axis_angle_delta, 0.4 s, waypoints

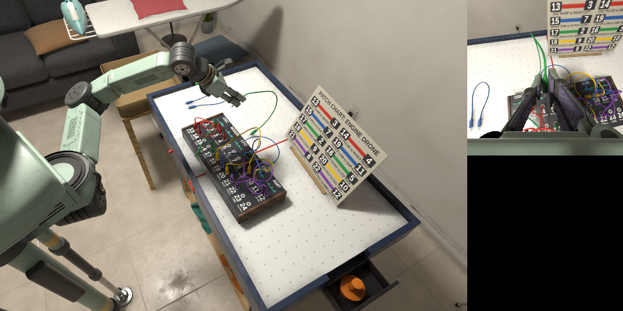R 789 -32 1010, 58 -33 -75, -50 -87 -1, 10. Base. Camera 201 -526 1660, 47 41 -78, 66 -75 0

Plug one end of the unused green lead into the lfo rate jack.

position: -2.6 -1.3 -10.1; rotation: -0.53 -0.85 -0.02 10.8; gripper: 0.8
base: 0.0 0.0 0.0
